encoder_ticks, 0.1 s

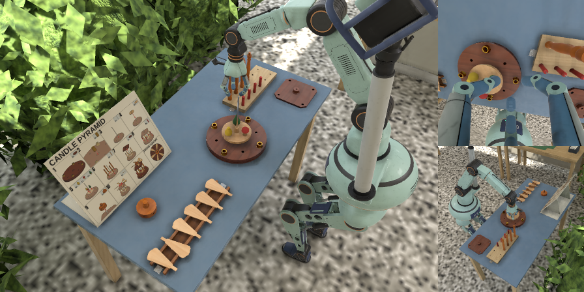R joints -3 22 92 6 58 112, 488 44 174, -5 9 -99, -39 -92 -6, 43, tips 0 -29 146, 26 15 146, -26 15 146. Torso joints 195. Base. Camera -79 1065 1186, 34 -55 -76, -84 -54 1
2019,2304,3097,2111,2706,3325,43,0,-29,146,26,15,146,-26,15,146,195,0,0,2048

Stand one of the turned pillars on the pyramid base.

2061,2324,3001,2080,2769,3258,43,0,-29,146,26,15,146,-26,15,146,195,0,0,2048
